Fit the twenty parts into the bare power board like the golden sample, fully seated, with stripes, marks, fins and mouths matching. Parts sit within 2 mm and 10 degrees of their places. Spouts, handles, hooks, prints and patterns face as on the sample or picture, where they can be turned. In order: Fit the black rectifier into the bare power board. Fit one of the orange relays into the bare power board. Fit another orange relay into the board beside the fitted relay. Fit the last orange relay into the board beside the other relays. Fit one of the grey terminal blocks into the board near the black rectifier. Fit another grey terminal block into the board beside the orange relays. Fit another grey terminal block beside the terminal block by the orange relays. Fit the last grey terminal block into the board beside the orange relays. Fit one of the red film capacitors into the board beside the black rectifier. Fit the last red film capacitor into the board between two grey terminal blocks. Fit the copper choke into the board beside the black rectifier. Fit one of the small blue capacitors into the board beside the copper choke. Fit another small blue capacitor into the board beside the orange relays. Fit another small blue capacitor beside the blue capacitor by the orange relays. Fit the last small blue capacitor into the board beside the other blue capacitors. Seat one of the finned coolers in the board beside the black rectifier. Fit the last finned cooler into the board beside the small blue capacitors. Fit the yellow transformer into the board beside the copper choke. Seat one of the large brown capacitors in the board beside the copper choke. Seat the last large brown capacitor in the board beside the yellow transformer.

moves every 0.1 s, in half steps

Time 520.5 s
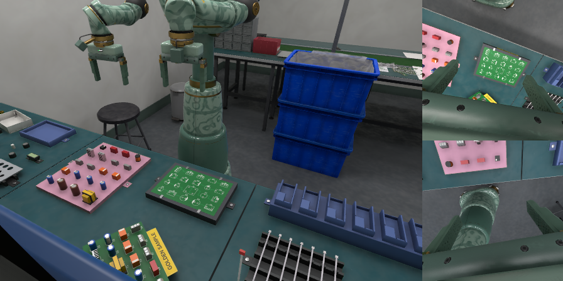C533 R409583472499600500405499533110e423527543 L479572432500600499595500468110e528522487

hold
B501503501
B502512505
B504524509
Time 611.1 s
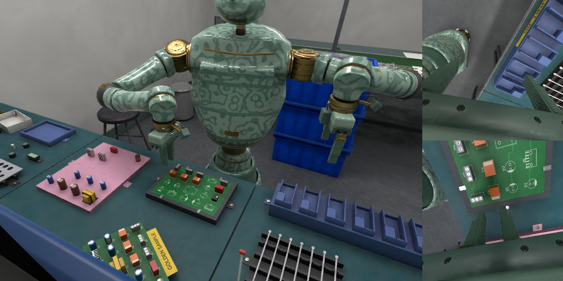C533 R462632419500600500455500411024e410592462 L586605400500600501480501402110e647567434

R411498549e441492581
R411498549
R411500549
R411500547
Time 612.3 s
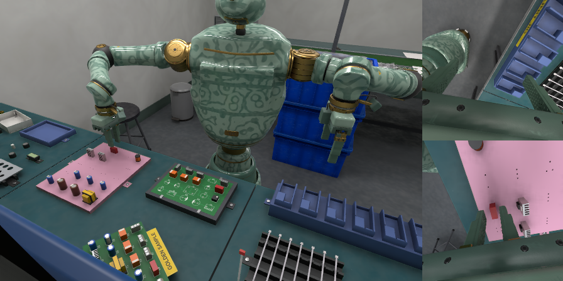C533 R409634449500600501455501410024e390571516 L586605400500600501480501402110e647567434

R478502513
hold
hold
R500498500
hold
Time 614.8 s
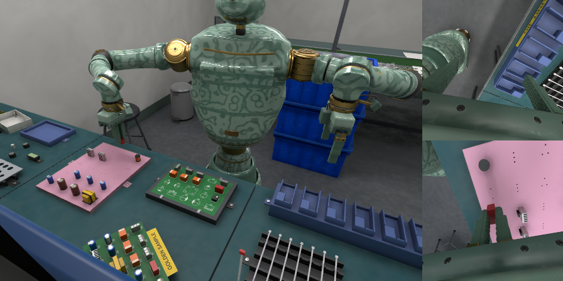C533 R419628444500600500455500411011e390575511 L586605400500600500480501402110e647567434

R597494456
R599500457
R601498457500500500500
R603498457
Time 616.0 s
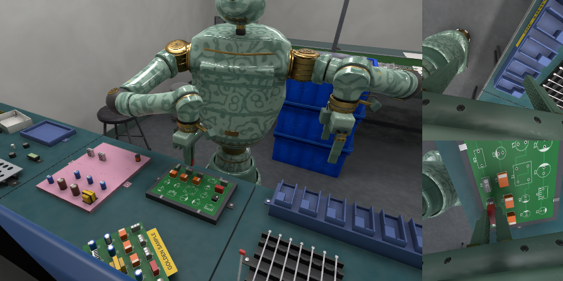C533 R485631414499600501455501410011e422592450 L586605400500600501480501402110e647567434

R592520460e585520453
R577520468e573520467
R557520477e557520481
R532516486
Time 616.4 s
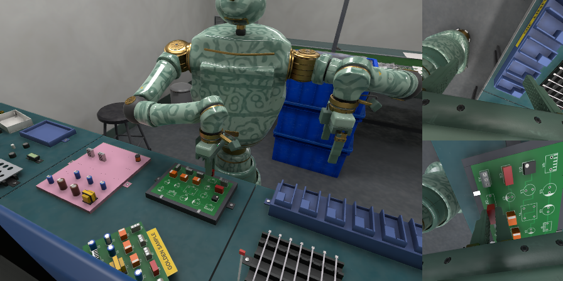C533 R499635408499600501455501410011e439595441 L586605400500600501480501402110e647567434

R513512494
hold
hold
hold
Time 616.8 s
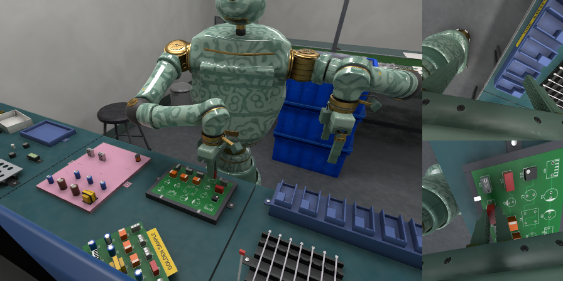C533 R501636407500600501455500411011e440597441 L586605400500600501480501402110e647567434

R500508502
R500518502
R500518502
R500512502
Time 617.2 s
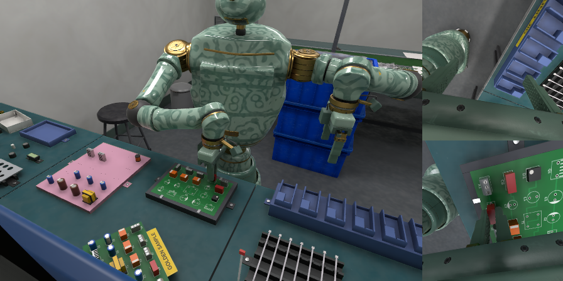C533 R501640407500600501455501411011e441599442 L586605400500600501480501402110e647567434

R500510502
R500510500
R500508500
hold
hold
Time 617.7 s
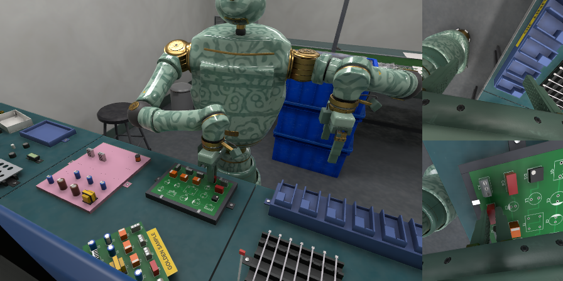C533 R501641407500600501455500411011e441600443 L586605400500600500480500402110e647567434

R500504502500502500510
R500504502500502500507
hold
R500498500
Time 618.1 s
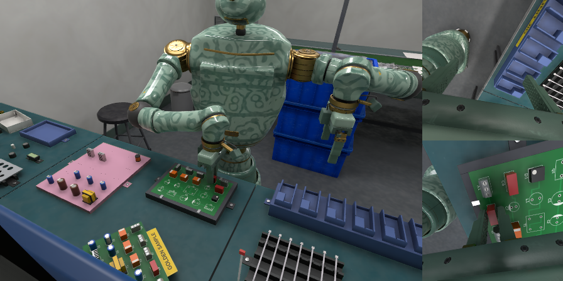C533 R501642407500600501455501411018e441601443 L586605400500600501480501402110e647567434

R500490500
R500480502
R489468507500506500500
R474458511500516500500
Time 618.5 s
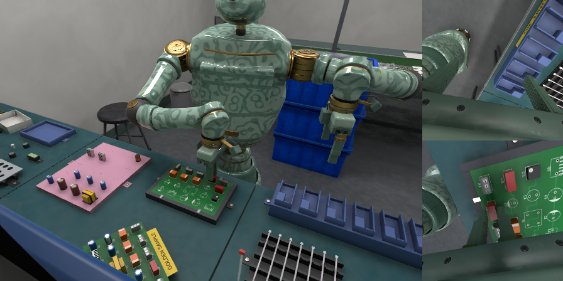C533 R500638408500600501453500412018e439597442 L586605400500600501480501402110e647567434

R453462520500530500500e450468510
R429478531500546500500e430476527
R414490537502556500500e416478543
R406494540502562500500e412478555
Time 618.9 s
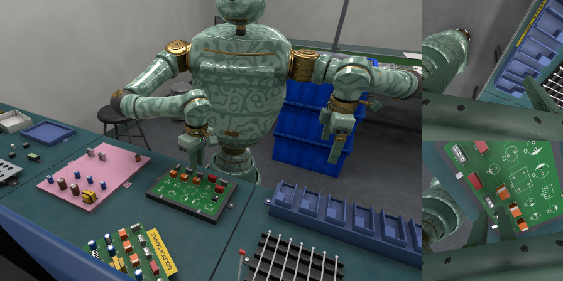C533 R486632414500600500428500431018e425591448 L586605400500600501480501402110e647567434

R402498541500564500513e413480565
R401500543500564500500e418480574
R401502543502566500500e425480581
R402504541502566500500e430478586
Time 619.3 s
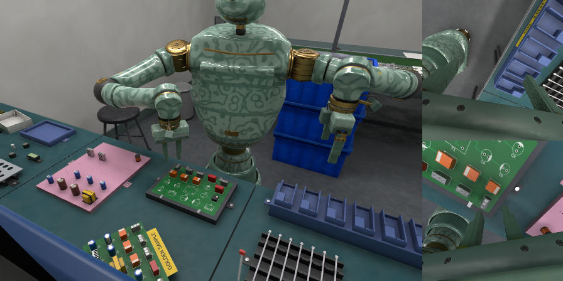C533 R465632423500600500404500473031e407587464 L586605400500600501480501402110e647567434

R402506541502564500500e438480591
R401508543502564500500e447482596
R406508540502562500500
R414506537500556500500
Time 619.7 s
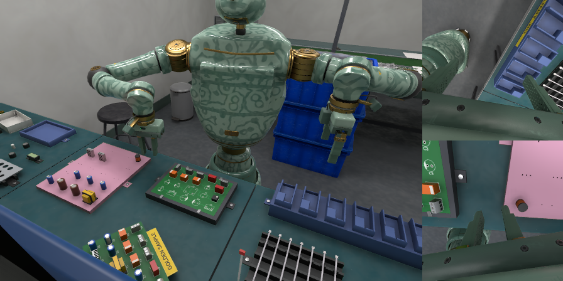C533 R444634432501600501402501522031e395582485 L586605400500600501480500402110e647567434

R434506530500544502500
R457504519502528502500
R477502509502514500500
R491500505500506500500
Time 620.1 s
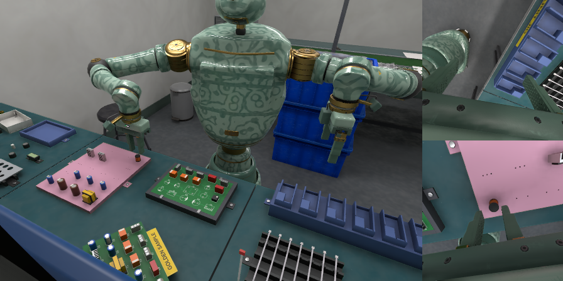C533 R433635437501600501410500544031e392579495 L586605400500600501480501402110e647567434

hold
hold
hold
R500516500
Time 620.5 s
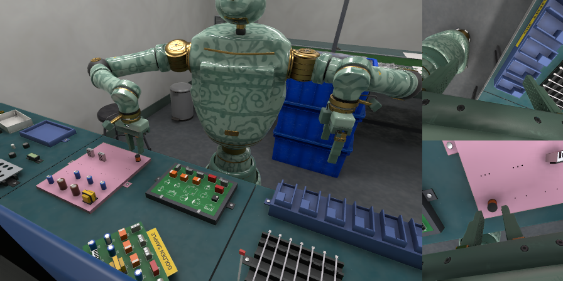C533 R433635437500600501411500545031e391579495 L586605400500600501480501402110e647567434

R500532500500498502500
R500534500
R500530500
R500520500
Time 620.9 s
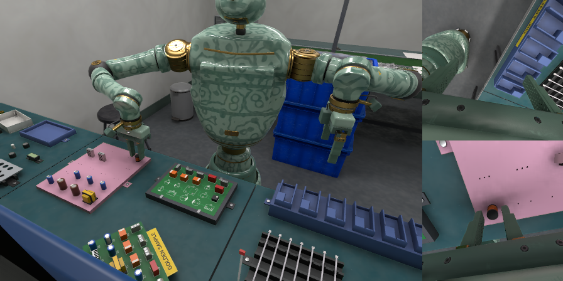C533 R433642437499600501410499544031e392582495 L586605400500600501480501402110e647567434

R500510500500500500481
hold
hold
hold
R500496502
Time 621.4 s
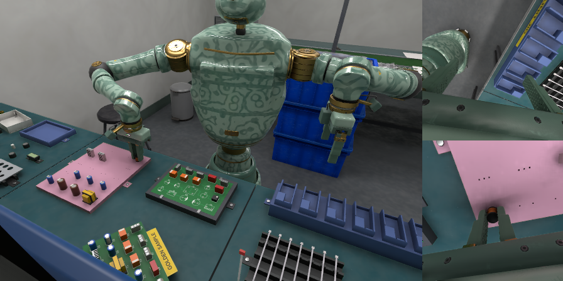C533 R433643437499600501410499544018e392582495 L586605400500600501480501402110e647567434

R500486502
R502472498
R511454493500492500500
R522444485500484500500
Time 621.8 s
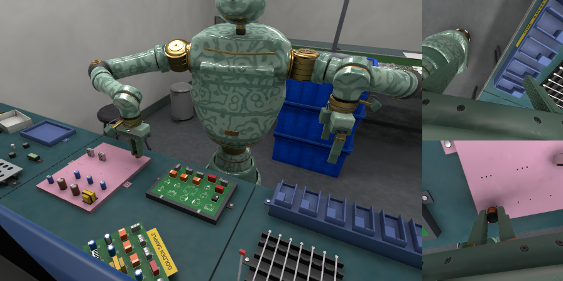C533 R434637436500600501409499542018e392581494 L586605400500600501480501402110e647567434

R540450471500470500500
R558460455500456500500
R574478445500446500500
R583492440500442500500
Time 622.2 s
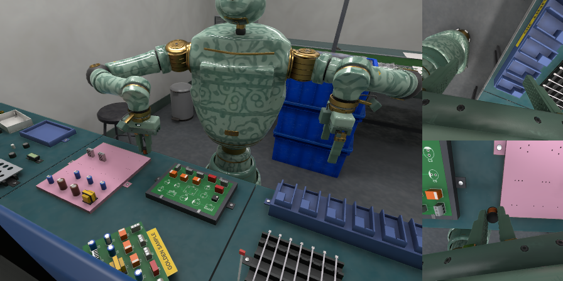C533 R446629427500600501401500513018e397581478 L586605400500600501480501402110e647567434

R587498439500440500500
R587500437498438498500
R587502437498438498500e571528419
R585502439498438500500e576528425
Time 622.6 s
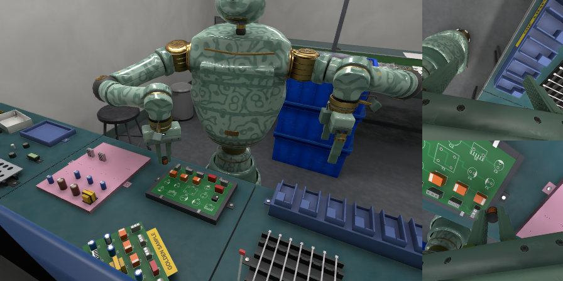C533 R465629413500600501406500466018e411586458 L586605400500600500480501402110e647567434

R585508439498438500500e584528432
R585514439498440500500e589530441
R585518439498440500500e594532448
R580520442498442498500e594532458
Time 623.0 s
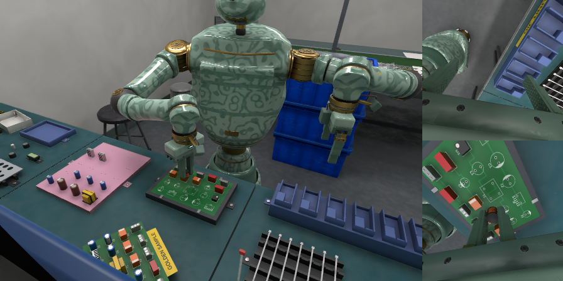C533 R483631399499600501431501427018e430591444 L586605400500600501480501402110e647567434

R567522452498452498500e582530473
R549520464498466500500e565524484
R527516479498480500500
R509510491498490500500
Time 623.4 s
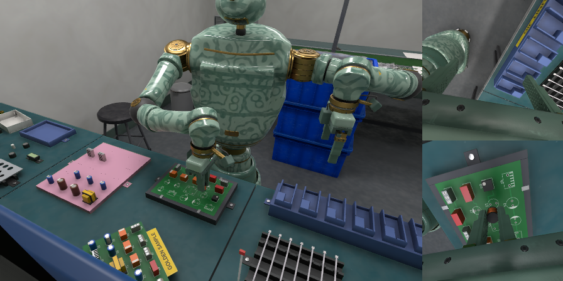C533 R494635391500600502453501412018e445596440 L586605400500600501480501402110e647567434

R500506498
hold
hold
R500510500
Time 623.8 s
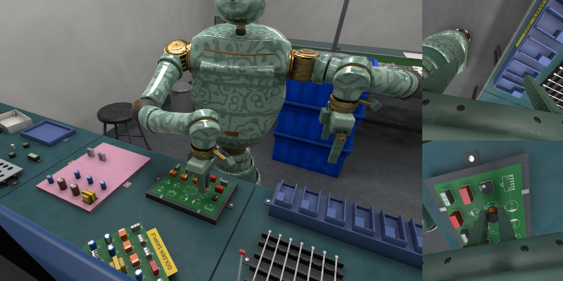C533 R495636390500600501455501410018e446597440 L586605400500600501480501402110e647567434

R502518500
R502516502
R500512502
R500512502
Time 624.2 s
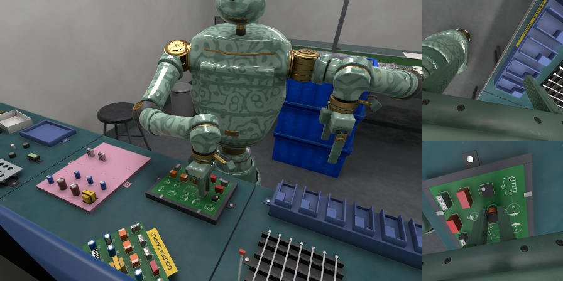C533 R495640390500600501455501411018e446599441 L586605400500600501480501402110e647567434

R500510500
R500506500
hold
hold
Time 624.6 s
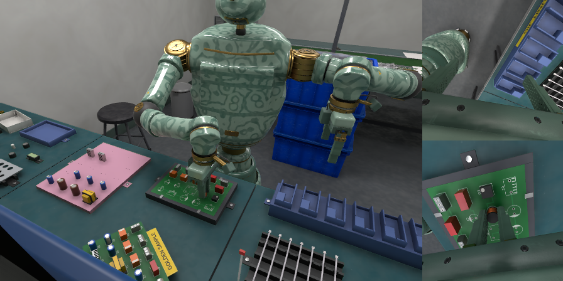C533 R495641390500600501455500411018e446600441 L586605400500600500480500402110e647567434

R500504502500502500510
R500504502500502500507
hold
R500498500
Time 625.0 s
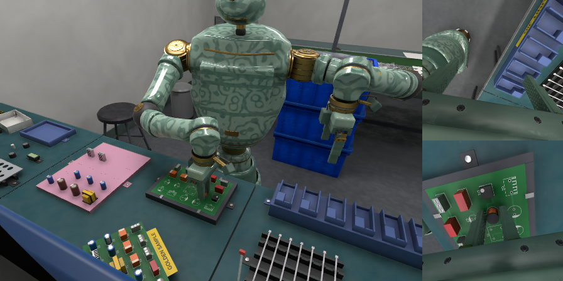C533 R495642390500600501455500411025e446600441 L586605400500600501480501402110e647567434

R500496500
R500486502
R500474502
R494462501
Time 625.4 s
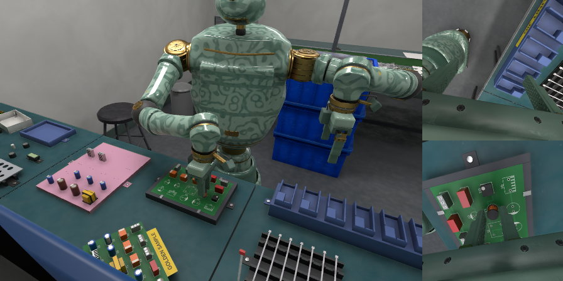C533 R495638390500600501455500411025e446598440 L586605400500600501480501402110e647567434

R482458502
R459468505
R438484508e453496518
R416494511e442506529
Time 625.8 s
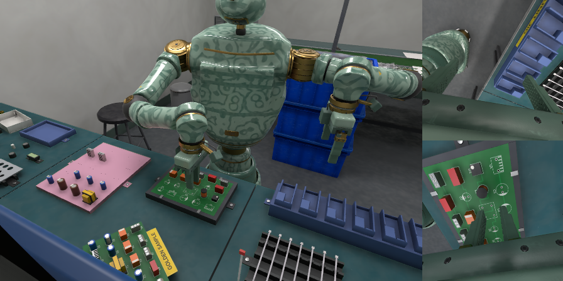C533 R484632391500600500455500411025e438594441 L586605400500600501480501402110e647567434

R402498511500500500503e433506535
R393498512e432502539
R392498512e438500542
R394498510e444500543
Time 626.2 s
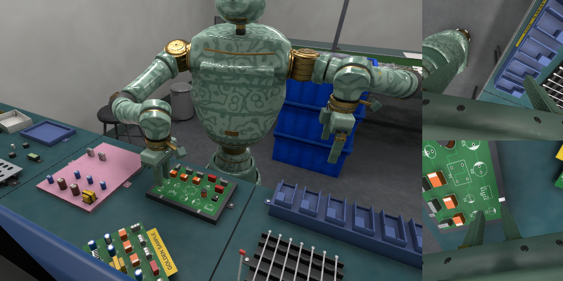C533 R461632394500600500455500411028e424595450 L586605400500600500480500402110e647567434

R396500510e450502542
R396502510e454502542
R393506512e458502541
R393506512e464504540
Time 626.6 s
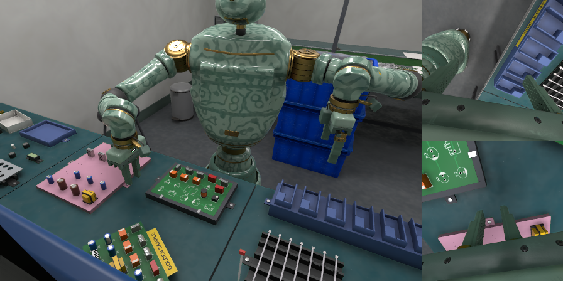C533 R437633397500600500455500411028e413596460 L586605400500600501480501402110e647567434

R395506512e471504536
R404506511e478502531
R416508509e483502524
R443506507e490502515
